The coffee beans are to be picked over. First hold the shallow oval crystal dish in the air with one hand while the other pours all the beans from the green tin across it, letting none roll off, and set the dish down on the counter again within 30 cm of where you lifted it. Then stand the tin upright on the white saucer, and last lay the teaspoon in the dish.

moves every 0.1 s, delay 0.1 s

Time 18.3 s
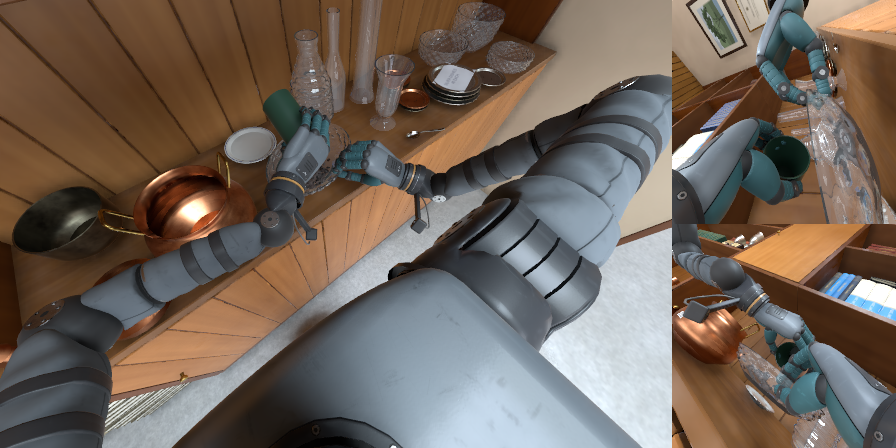C562 R503594338417546532452413499000t516540622i520557624m506551625r488552622l473556610e586539309 L482577349463525589420540455059t517489625i521416625m503415625r487418622l472421609e425569256

R500503498 L504499515487495488500
R500509498501499501500t494529485l501497499 L504499514487495488500
R500515498501499500500 L503499512488495488500e512486513
R500520498500500499500 L500497508488496487500e507484510
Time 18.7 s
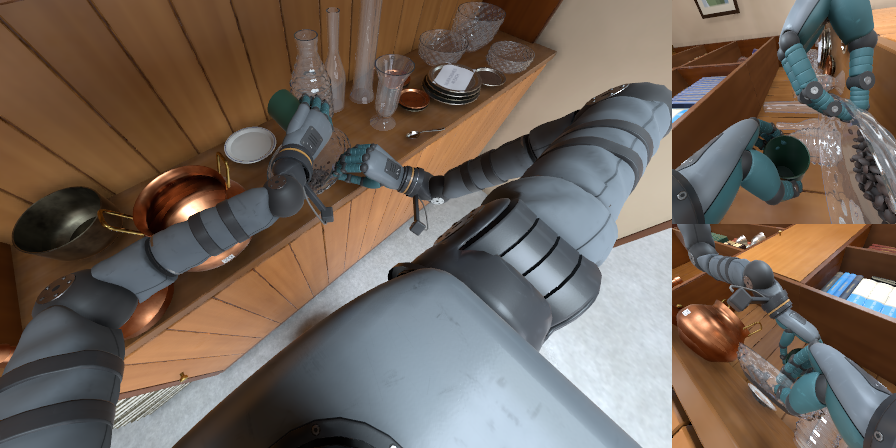C562 R502599338417546531451413499000t516540622i520557624m506551624r488552622l473555609e585543309 L483578355463549579432543441059t517489624i521415625m503415625r487418622l472421609e430563262

R500521499500500498500 L498494503488496487500e503484507
R500517499500500497500 L496492498488497487500t499462491e499485504
R500512498499500497500 L495491495489498487500e494478502
R500509498499500498500 L494491494489498486500e493477501
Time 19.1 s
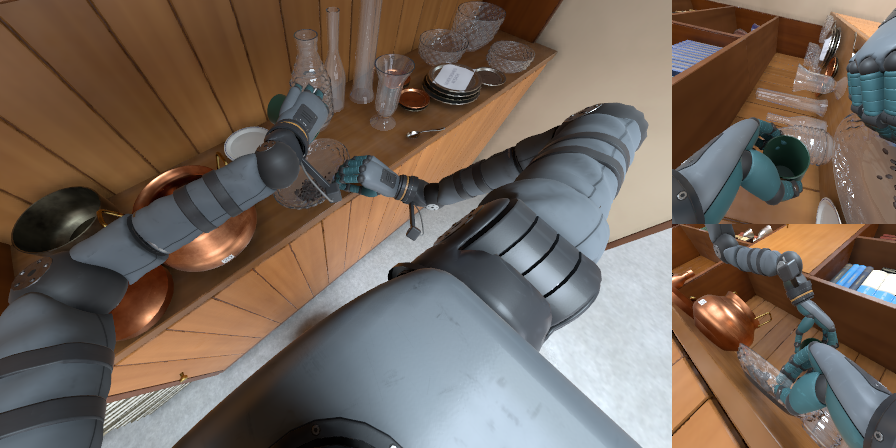C562 R502607338420551530446416501000t516540622i520557624m506551624r488552622l473555609e585548310 L482576355472569566444544430059t516489625i521416626m503415625r487418622l472421609e429555264

R500507498500500498500m500486491 L494492494489498486500e492476499
R500505499 L494492494489498488500t499463491i499520497m501514498e494478499
R500502499500500499500 L495493495491498490500e495485498
Rt496527485m502488491l500499500 L496495496494499493500
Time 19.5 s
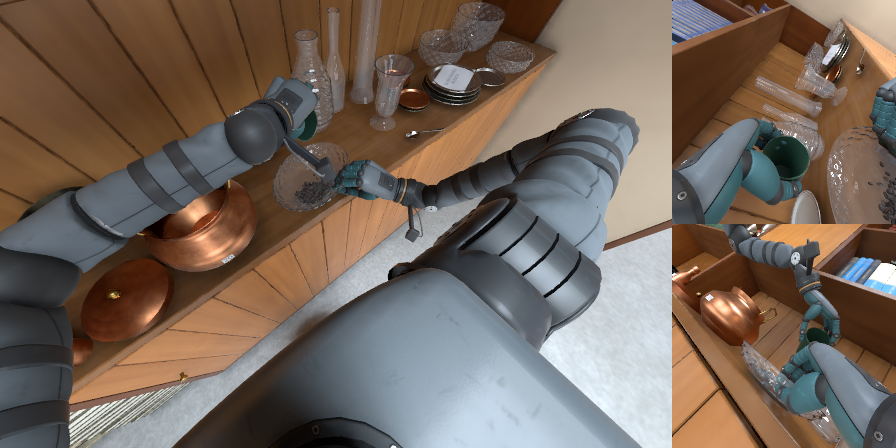C562 R502610338421554529444417501000t515541622i519557624m502550624r488552622l473554609e585549310 L481574353484583553454541422059t515489624i521416625m503415625r487417622l472421609e426546263

L497497497496499496500
Lt500464492i500519498m501513498
Ri501483492m501486491l499499500
hold
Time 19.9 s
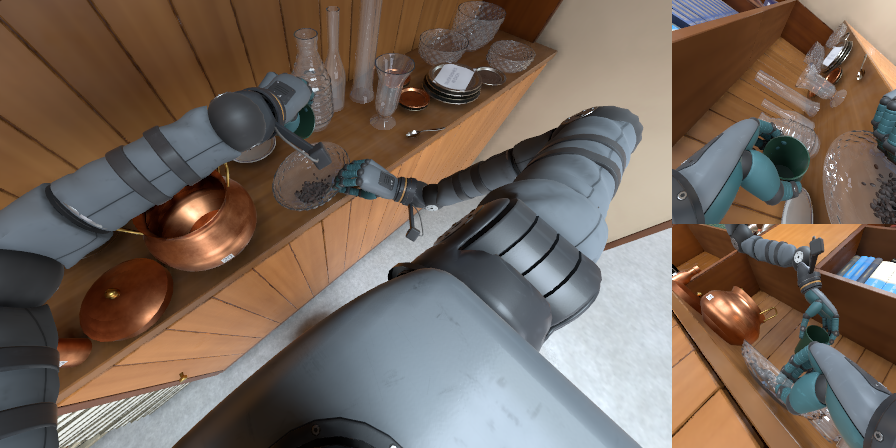C562 R503610338421554529444417502000t515541622i520557624m505551624r488552622l473554609e585549310 L480573353487586550456540420059t515489624i522416625m504415625r487417622l472421609e425545263

R500499498 Lt500465492i499518498
R499500498500500499500t496517493i498490496m500491495l499500500 L499499499500500499500
Rt499503499i498498499m500499499l501500500 L496500500500500497500t501464492
Rt499499500i498501500m500501500r500501500l500501500 L491501502499499495500i499519498
